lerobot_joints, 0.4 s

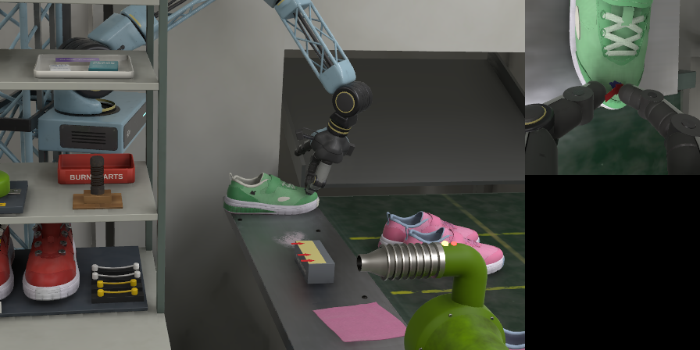R joints -35 54 -35 102 -130 -64 51, 628 168 81, -34 23 -91, -12 95 28, 12, tips 0 -18 176, 30 125 157, 0 16 178, -30 123 159. Torso joints 518. Base. Camera 610 -2107 802, -5 95 -30, 100 6 4
{"j1.pos": -34.8, "j2.pos": 53.5, "j3.pos": -35.4, "j4.pos": 101.9, "j5.pos": -130.4, "j6.pos": -64.0, "j7.pos": 51.3, "grip.pos": 8, "thumb_x.pos": 0.0, "thumb_y.pos": -18.5, "thumb_z.pos": 175.9, "index_x.pos": 30.3, "index_y.pos": 124.9, "index_z.pos": 156.5, "middle_x.pos": 0.0, "middle_y.pos": 16.4, "middle_z.pos": 178.3, "ring_x.pos": -30.3, "ring_y.pos": 122.8, "ring_z.pos": 158.8, "t1.pos": 518.3, "forward.pos": 0.0, "left.pos": 0.0, "turn_left.pos": 0.0}

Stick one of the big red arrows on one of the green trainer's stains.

{"j1.pos": -34.9, "j2.pos": 53.4, "j3.pos": -35.4, "j4.pos": 102.1, "j5.pos": -130.4, "j6.pos": -64.0, "j7.pos": 51.3, "grip.pos": 7, "thumb_x.pos": 0.0, "thumb_y.pos": -18.4, "thumb_z.pos": 176.0, "index_x.pos": 30.3, "index_y.pos": 125.0, "index_z.pos": 156.3, "middle_x.pos": 0.0, "middle_y.pos": 16.2, "middle_z.pos": 178.3, "ring_x.pos": -30.3, "ring_y.pos": 125.1, "ring_z.pos": 156.9, "t1.pos": 518.2, "forward.pos": 0.0, "left.pos": 0.0, "turn_left.pos": 0.0}
